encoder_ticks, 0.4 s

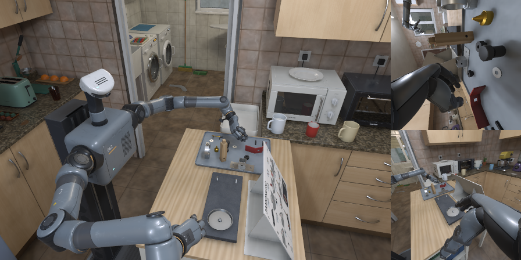R joints 63 78 -34 72 137 -98 -11, 544 -321 299, -49 43 -76, 66 75 0, 96, tips 17 -13 122, 29 106 123, 6 107 125, -18 107 121. L joints 11 74 -1 78 129 -57 -129, 618 503 97, 82 0 -57, -3 100 -5, 22, tips 17 -28 123, 25 -66 125, 6 -66 125, -13 -40 66. Torso joints 668. Base. Camera 755 -775 1005, -27 78 -56, 95 33 0
2767,2931,1657,2867,3605,931,1918,96,17,-13,122,29,106,123,6,107,125,-18,107,121,2170,2894,2034,2937,3511,1396,575,22,17,-28,123,25,-66,125,6,-66,125,-13,-40,66,668,0,0,2048

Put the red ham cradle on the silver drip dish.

2767,2931,1657,2867,3605,931,1918,96,17,-13,122,29,106,124,6,107,125,-18,107,121,2245,2837,2025,2830,3493,1245,430,22,17,-28,123,25,-66,125,6,-66,125,-13,-40,66,668,0,0,2048
